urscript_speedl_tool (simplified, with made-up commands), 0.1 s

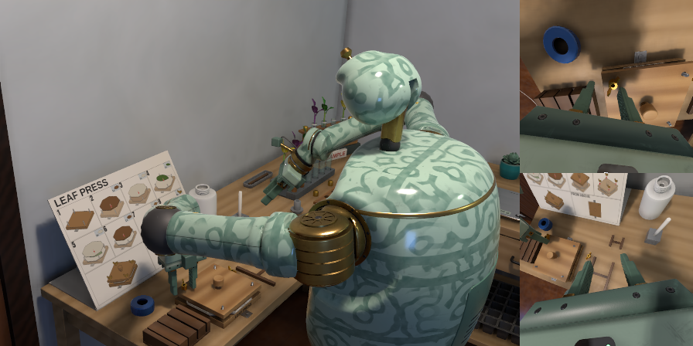R 50 728 1441, -61 79 7, 11 0 99, 50. L -157 874 1208, 1 100 -1, 82 0 57, 42. Base. Camera 1759, 2 42 91, 100 -4 0

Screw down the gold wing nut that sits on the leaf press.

right: speedl(in_tool([0.000, 0.000, 0.000, 0.00, 0.00, 0.00]), a=5)
right: rq_move(139)
left: speedl(in_tool([-0.025, -0.049, -0.001, 0.00, 0.00, 0.00]), a=5)
left: rq_move(158)
set_base([0.000, 0.000, 0.00])
